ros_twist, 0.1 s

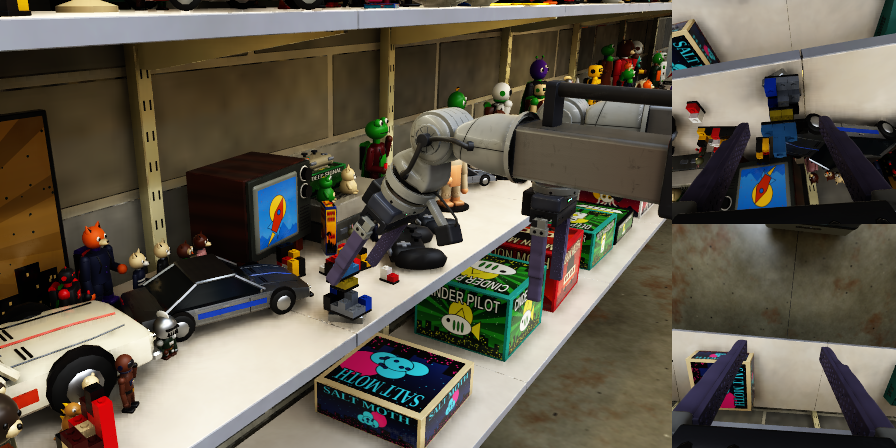R 633 -100 915, 0 0 -100, 0 100 0, 80. L 837 92 954, 55 -4 -84, 7 100 0, 76. Camera 360 774 1301, 57 -76 -32, -80 -60 -1

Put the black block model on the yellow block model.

right_twist: {linear: {x: 0.000, y: 0.000, z: 0.000}, angular: {x: 0.00, y: 0.00, z: 0.00}}
right_gripper: {position: 0.080}
left_twist: {linear: {x: -0.126, y: 0.000, z: 0.027}, angular: {x: 0.00, y: -0.22, z: 0.00}}
left_gripper: {position: 0.076}
